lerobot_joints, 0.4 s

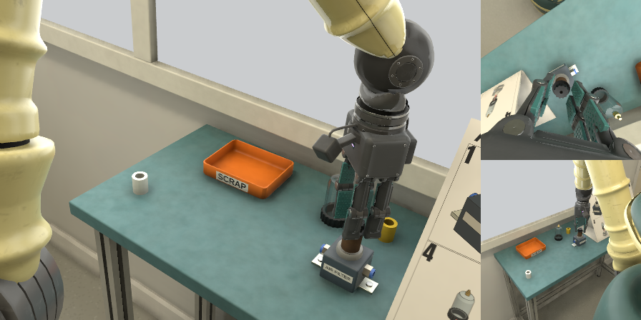R joints 157 2 -64 130 30 -42 -3, 330 -617 913, 0 0 -100, 99 12 0, 34. Torso joints 459. Camera -217 -425 1353, 84 -4 -54, -2 -100 5
{"j1.pos": 157.0, "j2.pos": 2.0, "j3.pos": -64.3, "j4.pos": 129.7, "j5.pos": 30.1, "j6.pos": -42.2, "j7.pos": -2.5, "grip.pos": 30, "t1.pos": 459.1}

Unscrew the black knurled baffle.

{"j1.pos": 145.7, "j2.pos": -2.5, "j3.pos": -71.3, "j4.pos": 129.8, "j5.pos": 45.2, "j6.pos": -50.2, "j7.pos": 30.2, "grip.pos": 30, "t1.pos": 459.9}
